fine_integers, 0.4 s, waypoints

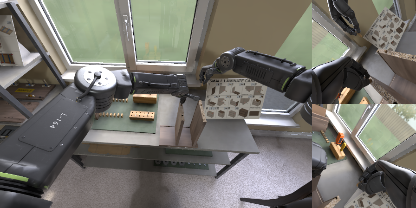R 696 -202 1128, 0 0 -100, 94 34 0, 0, tips 13 34 104, 20 47 105, 5 46 104, -8 35 48, -18 35 44. L 620 -98 1051, 0 0 -100, -94 34 1, 0, tips 13 -34 104, 20 -46 106, 5 -47 105, -8 -35 51, -18 -34 46. Base. Head 4 47. Camera 135 4 1549, 68 5 -73, 7 -100 0
69558,-20160,112801,-18044,-25679,-37,41,1291,3353,10384,1964,4722,10474,537,4587,10438,-819,3500,4849,-1810,3487,4361,61987,-9784,105086,18061,-25677,-79,13,1281,-3352,10368,1967,-4559,10559,484,-4690,10508,-837,-3492,5057,-1782,-3398,4595,0,0,0,697,8197

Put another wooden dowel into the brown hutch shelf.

69554,-20164,112802,-18045,-25680,-30,0,1350,3746,10269,1893,4414,10371,534,4465,10390,-837,3432,4927,-1784,3490,4349,62000,-9754,104530,18062,-25683,-88,0,1281,-3457,10381,1919,-4386,10503,584,-4689,10507,-837,-3392,5256,-1772,-3300,4810,-2,-3,1,691,8194
